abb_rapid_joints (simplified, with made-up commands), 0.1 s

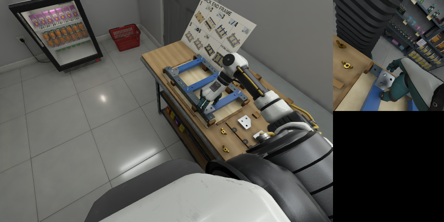R joints 6 51 91 90 -99 -88, 342 -400 92, -2 3 -100, -9 100 3, 68, tips 15 5 124, 24 88 126, 7 89 125, -10 42 64, -22 39 59. Torso joints 440. Base. Head -26 57. Camera 54 -36 709, 48 -23 -84, -44 -90 0
MoveAbsJ [6.0,50.8,91.2,89.7,-98.6,-88.5], v10, fine, tool0;
g_MoveTo 68.4;
Set_thumb [15.1,4.9,124.2];
Set_index [23.6,88.1,125.9];
Set_middle [6.6,88.6,125.3];
Set_ring [-9.8,41.6,63.7];
Set_little [-21.6,39.0,59.4];
Set_torso [440.2];
Set_base [0.0,0.0,0.0];
Set_head [-25.9,57.3];

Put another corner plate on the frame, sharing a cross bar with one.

MoveAbsJ [5.7,52.4,92.7,91.4,-98.4,-87.2], v80, fine, tool0;
g_MoveTo 68.8;
Set_thumb [15.2,5.4,124.0];
Set_index [23.6,88.3,125.9];
Set_middle [6.6,88.8,125.3];
Set_ring [-9.8,41.7,65.2];
Set_little [-21.4,39.1,59.6];
